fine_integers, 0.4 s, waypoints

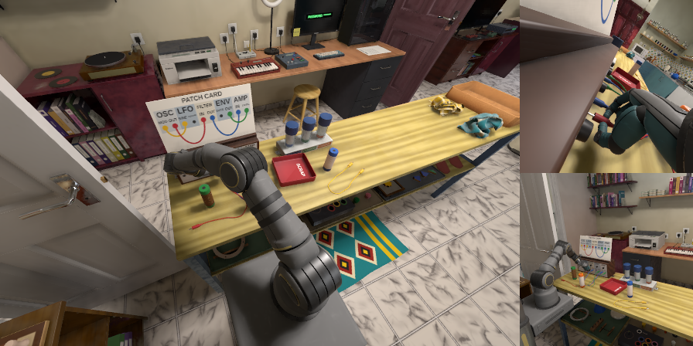R 552 95 44, 26 -16 -95, -15 -98 12, 2, tips 15 28 90, 16 47 92, 5 38 53. Base. Camera 11 131 669, 59 -24 -77, -37 -93 0
55155,9525,4437,29646,-1995,4084,208,1476,2817,9033,1622,4731,9173,535,3837,5285,0,0,0

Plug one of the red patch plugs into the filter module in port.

55900,9518,4340,29649,-2000,4084,0,1560,3452,8732,1692,4120,8858,537,3835,5294,1,19,0
